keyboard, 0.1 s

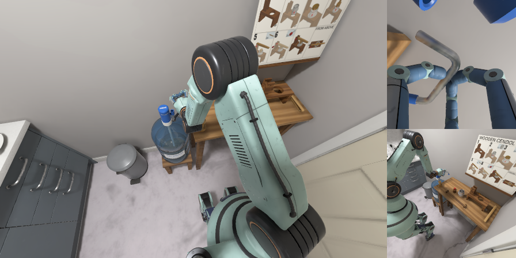R -86 566 555, -32 23 92, -30 -95 13, 7, tips 0 -18 132, 4 5 131, -9 5 130. Base. Camera 685, 0 86 51, 100 0 0

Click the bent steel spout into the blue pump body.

> a1 r4 s12 i1 j4 x7
